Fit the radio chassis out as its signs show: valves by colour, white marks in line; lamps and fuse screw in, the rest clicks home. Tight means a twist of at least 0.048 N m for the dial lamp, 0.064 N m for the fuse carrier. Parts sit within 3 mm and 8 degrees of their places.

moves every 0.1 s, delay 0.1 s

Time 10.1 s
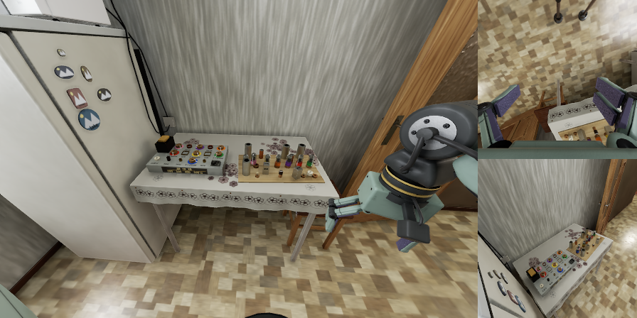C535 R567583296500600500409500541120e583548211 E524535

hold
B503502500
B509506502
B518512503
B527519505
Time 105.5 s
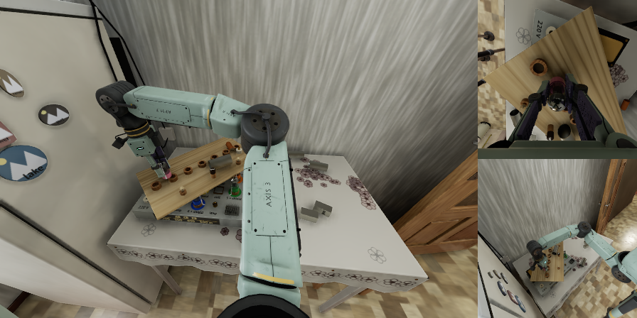C538 R433593355510599505483496599027e513543326 E520538

R500500494
R501500494
R501500494
R501500494
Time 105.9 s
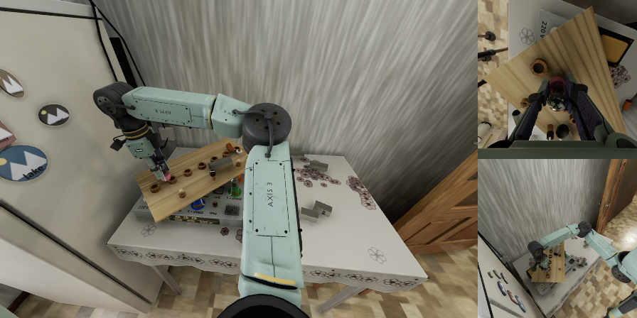C538 R433593352510599505483497599027e514542326 E520538

R501500494
R501500495
R501500494
R501500494e503502501
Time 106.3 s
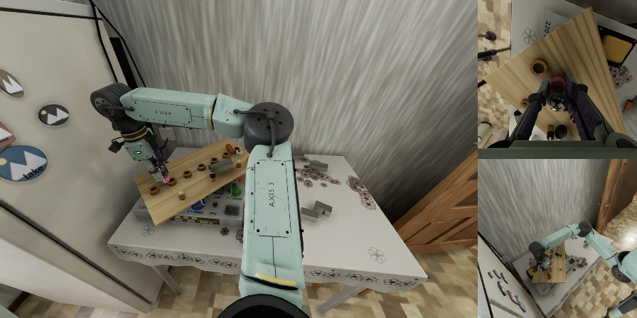C538 R434593350510599505483496598027e515542326 E520538

R501500494501501500500e503505502
R501500494e502505502
R501501494e501505502
R500500494e501506503
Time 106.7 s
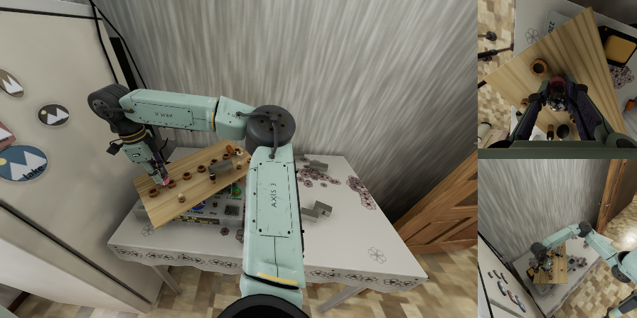C538 R434593347509599506483496598027e516543326 E520538

R500500496e501503502
hold
hold
hold
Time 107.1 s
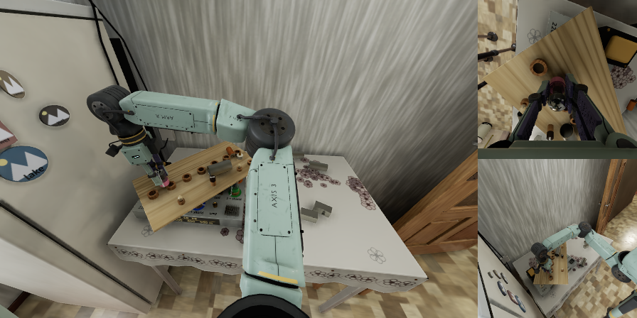C538 R434593346509599505483496599027e517545327 E520538

hold
R500499500500500500500
hold
hold
hold
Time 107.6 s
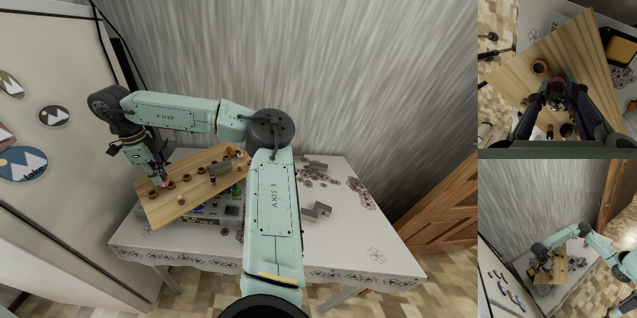C538 R434593346509599505483497598027e517545327 E520538

R500499500500500500500
hold
hold
hold
R500500500500500500518
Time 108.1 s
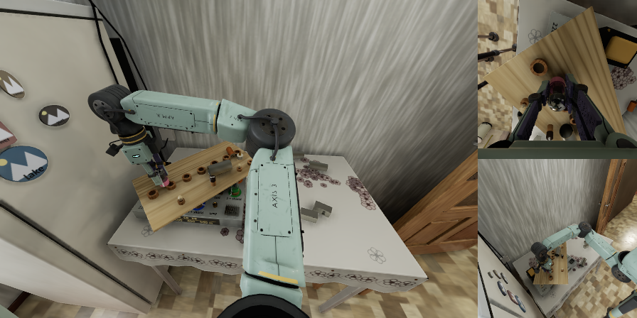C538 R434593346509600505483497598027e517546327 E520538

hold
hold
hold
hold
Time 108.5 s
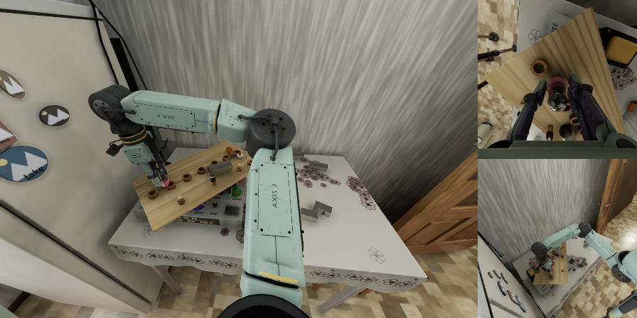C538 R434593346509600504483497598043e517546327 E520538

hold
hold
hold
hold
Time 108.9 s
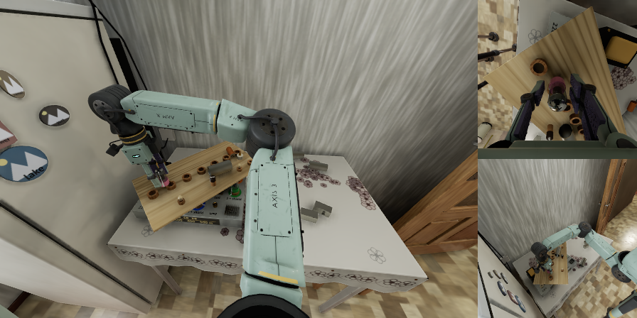C538 R434593346509600504483497598046e517546327 E520538

R500496500501501499500
R500490499502501499500
R500483499
R500477500
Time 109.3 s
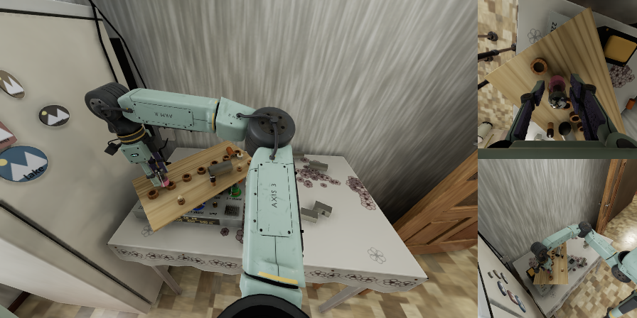C538 R434591346510599506483496599046e516544327 E520538

R500473500499500502500
R499472499497500504500
R500471500496501506500
R500472500496501506500
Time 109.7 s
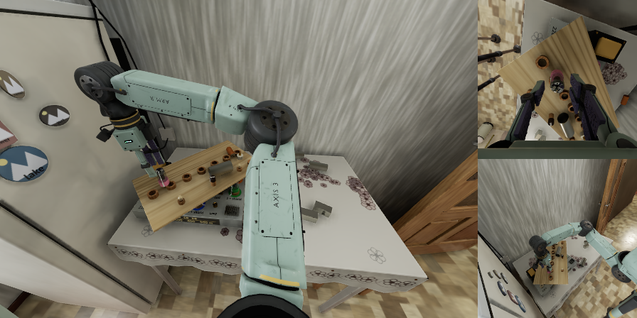C538 R434580346506600504484497599046e516540325 E520538

R501478499498500504500
R503483499
R513486499500502500500
R524487499500504500500
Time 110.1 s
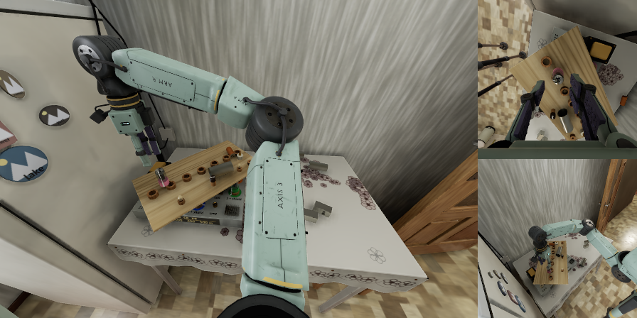C538 R435570345500600501484499599046e517538324 E520538

R536488499500505500500
R544491498499506500500
R550494498499506500500
R555496498500506500500
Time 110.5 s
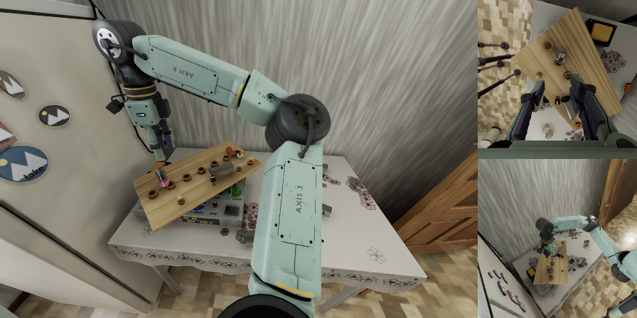C538 R449565345500600501492499600046e530536320 E520538

R556498498500505500500
R555499498499505499500
R556501498499506499500
R556502498500505500500
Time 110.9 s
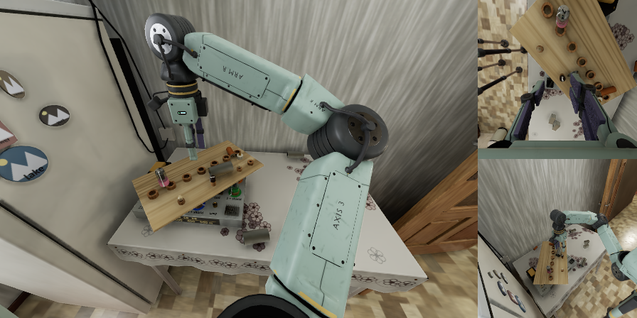C538 R473563344500600501500499600046e550539311 E520538

R556503498500505500500
R555504498499506499500e535503467
R555506498499506499500e533501463
R556506497500505499500e531502461
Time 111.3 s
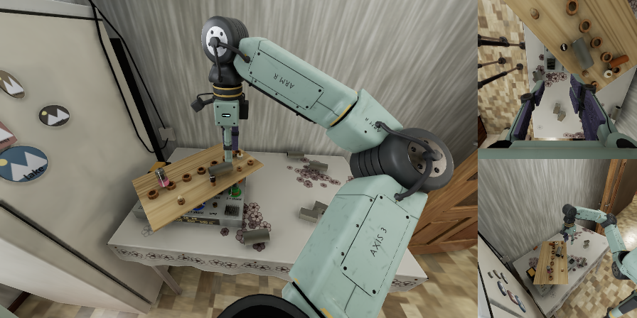C538 R497565342499600501508499600046e567543299 E520538

R556508497500505499500e527501460
R555508498499506500500e524503461
R554509498499505500500e519500461
R555511498500505499500e517502462
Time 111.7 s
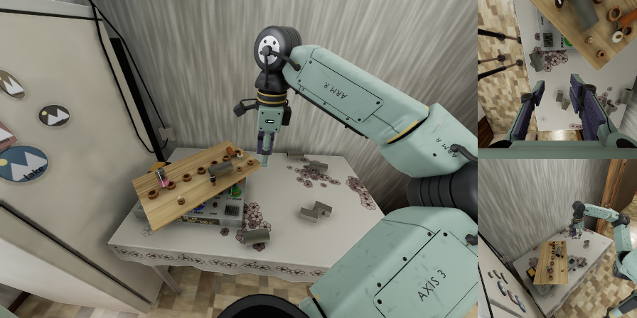C538 R519567341500600501516499599046e579544282 E520538

R554512498500506499500e516508468
R554515498500506500500e513504465
R553517498500506500500e510503467
R553519497500505499500
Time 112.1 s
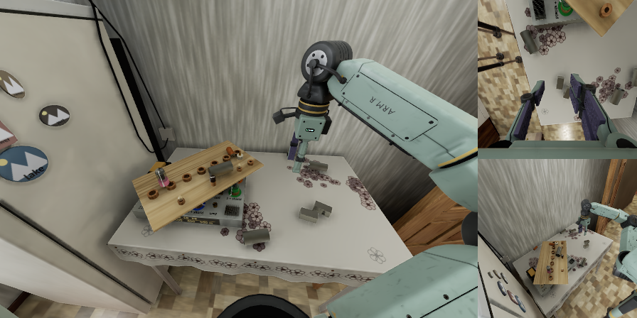C538 R545573340499600500525500597046e586546266 E520538

R550524498500505499500
R546528499500506499500e506506477
R536530499500506499500e503500479
R526530499501506499500
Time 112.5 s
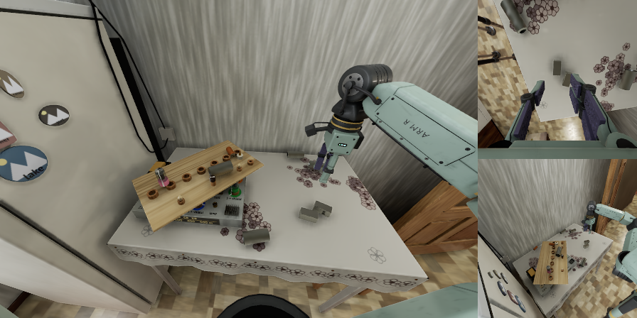C538 R567583339499600500533500595046e590550256 E520538

R514527500501505500500
R507522500500505500500
R501513500500505499500
R500506500500504499500
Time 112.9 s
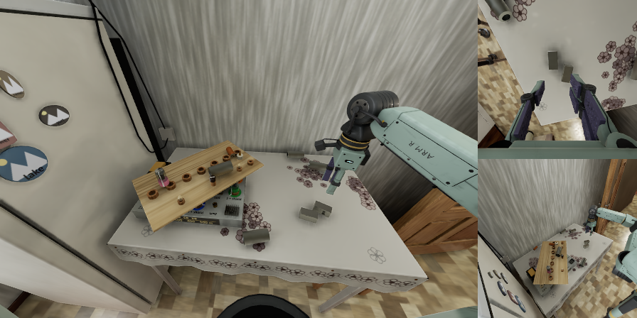C538 R575595338500600501540500591046e591554251 E520538

R500503500500502500500
hold
hold
hold
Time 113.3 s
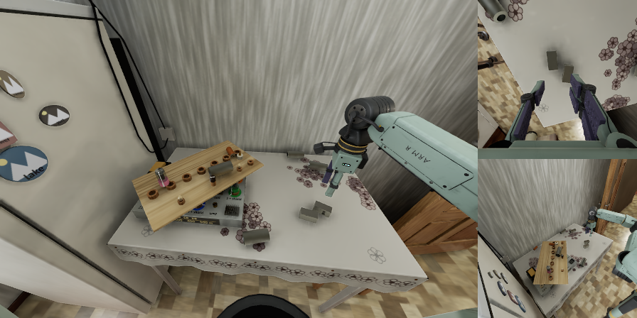C538 R575597338500600501544499590046e592554251 E520538

hold
R502500500500505500500
R504500501500510500500
R506500501500515500500
R506501501500518500500
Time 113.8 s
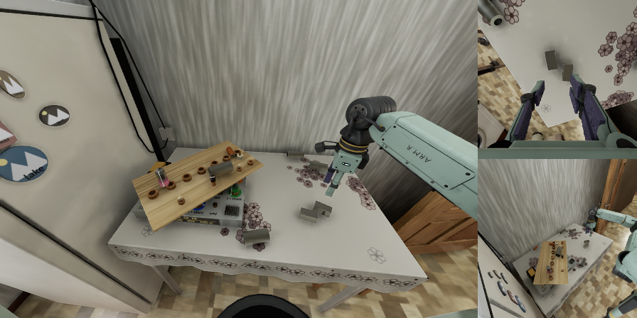C538 R576597339500600501552499585046e592554251 E520538

R506501501500519500500
R506501501500519500500
R505501501500519500500
R505502501500519500500
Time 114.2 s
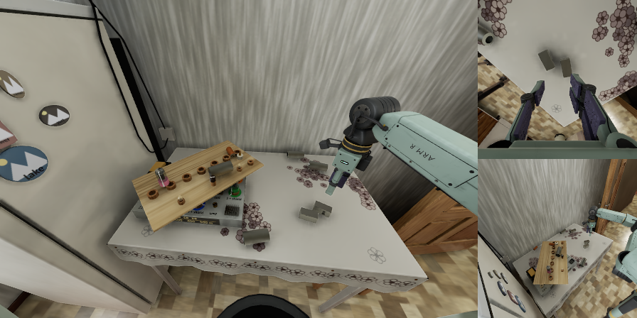C538 R578598339500600500574500567046e591552251 E520538

R505502501500519500500
R506502501500519500500
R505502501500519500500
R504503501500519500500
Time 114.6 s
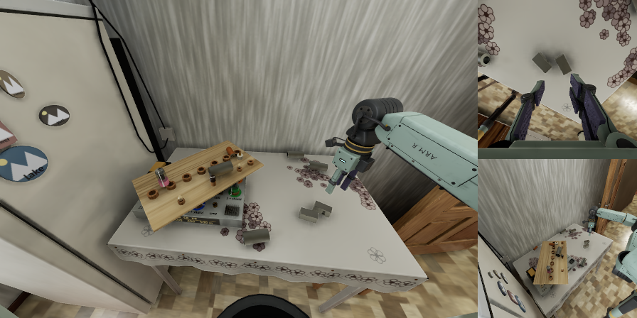C538 R581598339500600500590500543046e590550250 E520538

R505503500500519500500
R505503500500518500500
R504503501501519500500
R504503501501519500500
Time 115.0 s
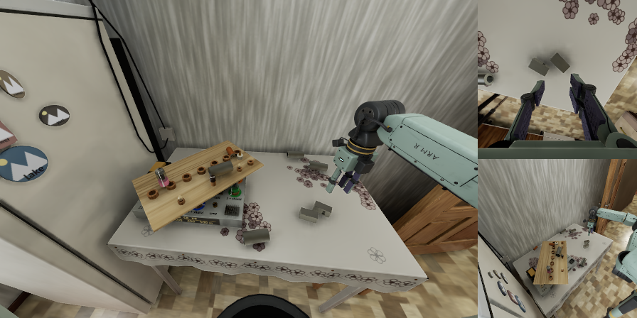C538 R583600340500600500599500515046e590549250 E520538

R504504501500519500500e500500500
R504504501500519500500e504510502
R504505501500518500500e504511502
R503505500500519500497
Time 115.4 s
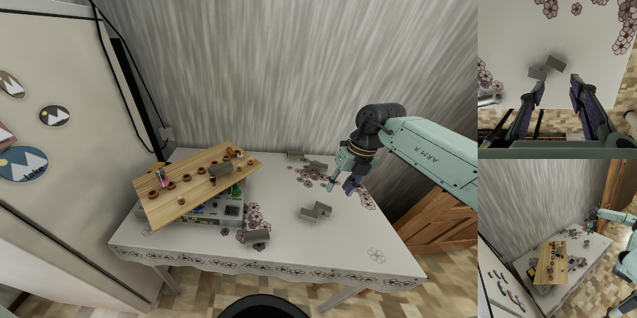C538 R584601340500600501599500486046e590550250 E520538

R503505500500519500500
R503504501500518500500
R503505501500519500500
R502505501500519500500
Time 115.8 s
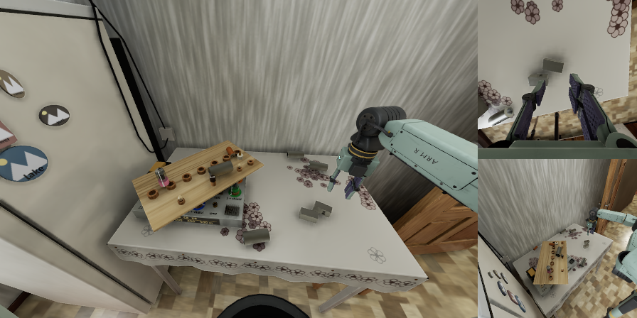C538 R586603340500600501592500462043e590550250 E520538

R502505500500519500500
R502505500500519500500e502505500
R502505500500519500500e505514501
R502506501500519500500
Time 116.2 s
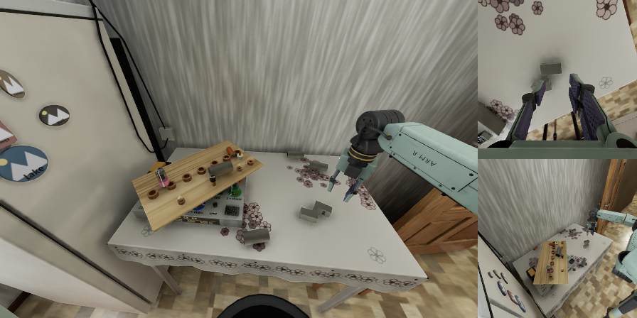C538 R587606340500600501575500434043e590550250 E520538

R501506501500519501500
R501505500500518500500
R502505500500518500500
R501505500500519500500
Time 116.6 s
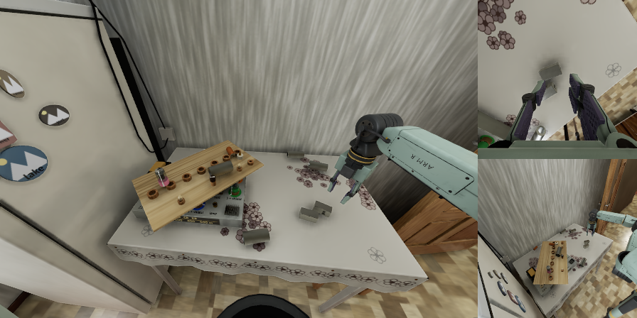C538 R588608340500600500553500415043e591551250 E520538

R501505500500519500500
R501506500500519500500
R501506500500519500500
R500505500500519500500e503507500
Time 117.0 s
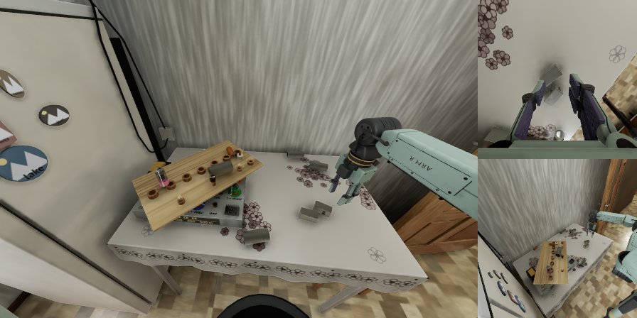C538 R588611341500600500526500403043e590550250 E520538

R500505500500518500500e506516500
R501506501500518500500
R501506500500519500500
R500506500500519500500
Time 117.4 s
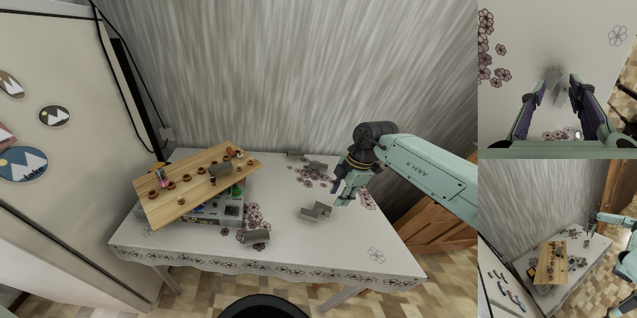C538 R588613341500600500502500400043e592554250 E520538

R500506500500519500500
R500506500500519500500
R500505500500519500500
R501505500500518500500
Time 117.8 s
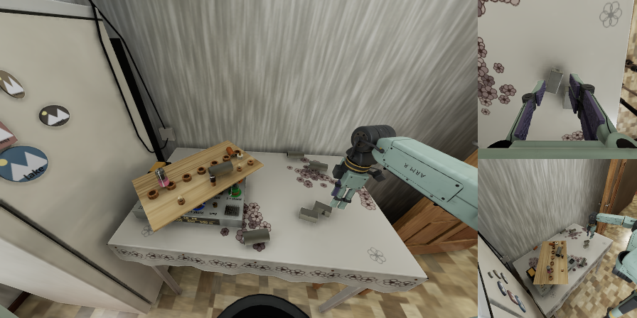C538 R588616341500600500469500405043e591553250 E520538

R500505500500516500500
R500506500500513500500
R500505500501509500500
R500504500501505501500
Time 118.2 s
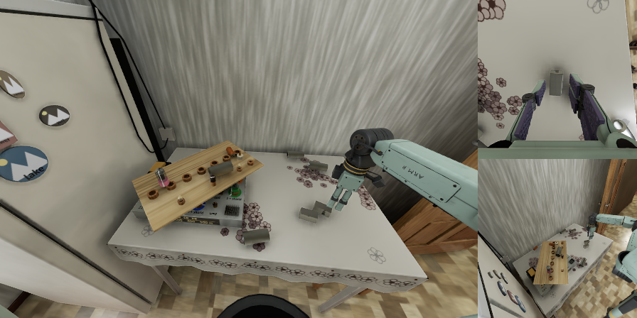C538 R588618341500600500449500414043e591552250 E520538

R500502500501502502500
R501501500502500504500
R501501499504500506500
R502502499506500509500
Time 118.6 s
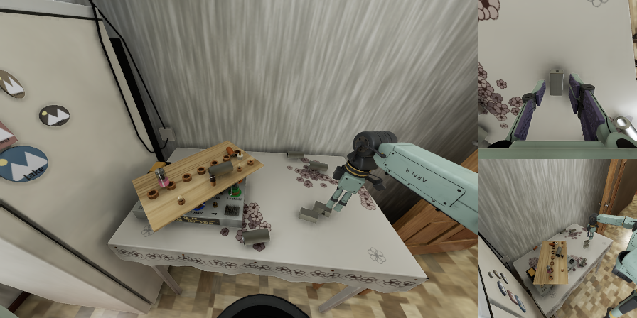C538 R589619341496600503446500416043e592553249 E520538

R502503499507500511500
R502504499507500512500
R502504499508500513500
R502504499508500513500
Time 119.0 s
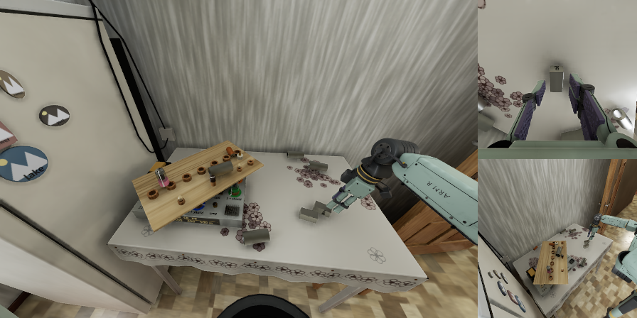C538 R589621340479597514446500416043e594561243 E520538

R501504499508500513500
R501504499508499512500
R502504499508500512500
R502504499507500511500
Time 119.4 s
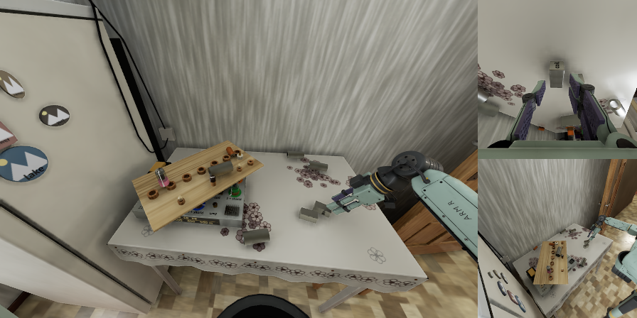C538 R590622340462589525447501415043e595572237 E520538

R501504499506500509500
R500503500504500507500
R500501500502500504500
R501500500501500502500
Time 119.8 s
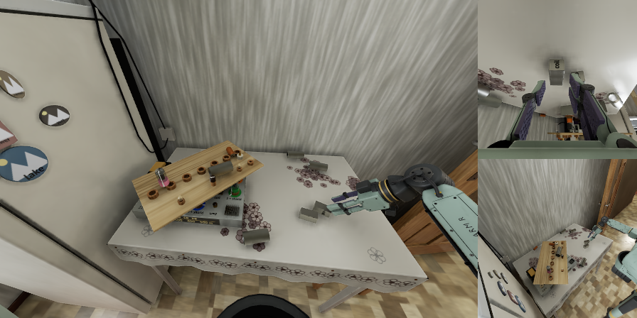C538 R590624340451581532446501416043e595580234 E520538

hold
hold
R499500500
hold
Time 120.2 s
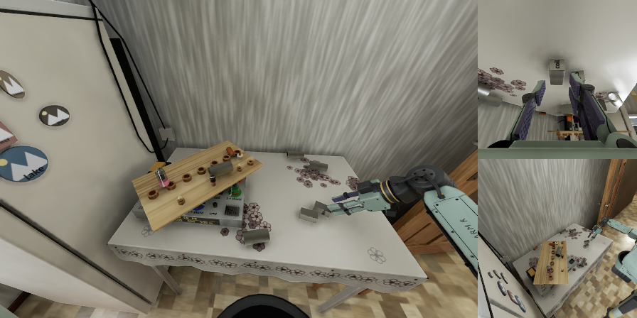C538 R591623339450580532446501416043e595581233 E520538

hold
hold
R500503500500501500500
R499506500
R499508500500502500500
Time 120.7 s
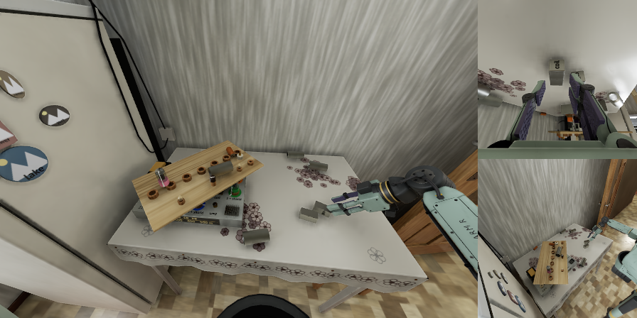C538 R590624339450581533446500416043e595581233 E520538

R499508501
R499510500500502500500
R500513500e500509500
R500515500e500511501
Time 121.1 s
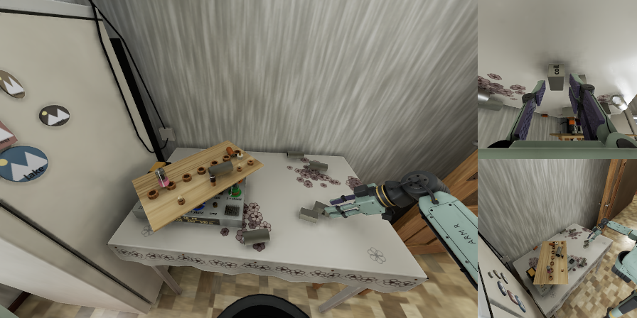C538 R590628339451581534443500418043e595583232 E520538

R500514500
R500510500
R500507500
hold
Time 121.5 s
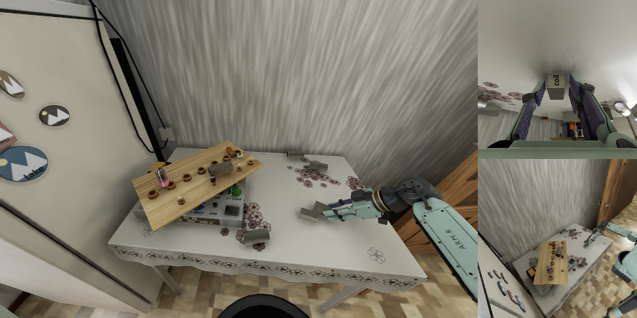C538 R590634340451580534443501418043e595587232 E520538

hold
R500500500500500500478
hold
hold
